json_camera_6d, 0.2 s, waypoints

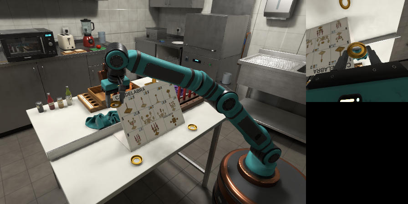R -170 3 809, -15 78 60, -78 28 -56, 55. Base. Camera 663, 2 -88 -47
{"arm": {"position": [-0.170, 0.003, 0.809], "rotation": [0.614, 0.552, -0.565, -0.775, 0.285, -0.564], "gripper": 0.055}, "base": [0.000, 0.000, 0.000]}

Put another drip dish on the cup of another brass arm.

{"arm": {"position": [-0.117, -0.052, 0.822], "rotation": [0.614, 0.552, -0.564, -0.775, 0.285, -0.565], "gripper": 0.045}, "base": [0.000, 0.000, 0.000]}
